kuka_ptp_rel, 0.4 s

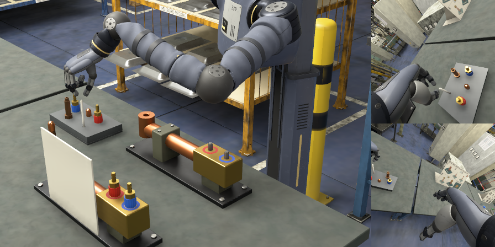R joints 113 55 -71 114 -94 100 -122, 474 -222 334, 0 0 -100, 100 0 0, 96, tips 15 -12 123, 21 106 124, 4 106 125, -13 107 122, -28 104 102. L joints 74 36 -62 97 53 -80 41, 625 131 136, 4 -1 -100, -97 23 -4, 3, tips 15 -33 123, 16 -60 124, 6 -43 74, -10 -40 66, -21 -39 59. Torso joints 654. Camera 862 1681 822, -29 -84 -46, -94 34 -1

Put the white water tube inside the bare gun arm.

R: PTP_REL {A1 -0.10, A2 0.25, A3 0.02, A4 -0.02, A5 -0.03, A6 -0.09, A7 -0.26}
L: PTP_REL {A1 -0.22, A2 -0.33, A3 -0.17, A4 -0.37, A5 -0.36, A6 0.29, A7 0.03}
L: GRIP(9.2)
L: SET_thumb({thumb_x -1.4, thumb_y 10.9, thumb_z 3.9})
L: SET_index({index_x -2.0, index_y -12.0, index_z 4.0})
L: SET_middle({middle_x 0.0, middle_y 0.2, middle_z 2.1})
L: SET_ring({ring_x 0.0, ring_y -0.1, ring_z 1.2})
L: SET_little({little_x 0.4, little_y 0.0, little_z 1.6})
